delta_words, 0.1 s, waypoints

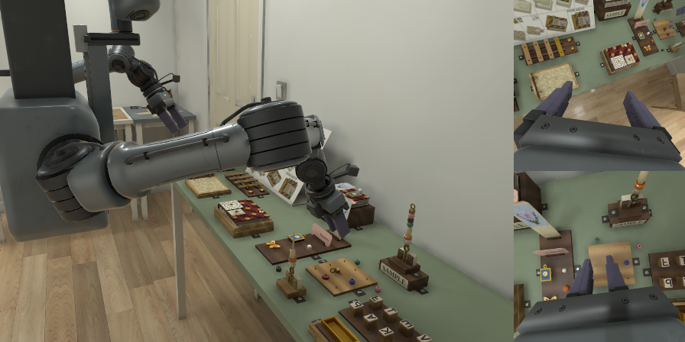R 215 452 929, 43 87 24, 48 0 -88, 26. L -259 293 1357, 58 81 -9, -9 -5 -99, 94. Base. Camera 572, 1 31 95, 100 -2 0

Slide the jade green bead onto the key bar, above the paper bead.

R right 53 down 40 away 34 cw 1 L right 0 B499500500
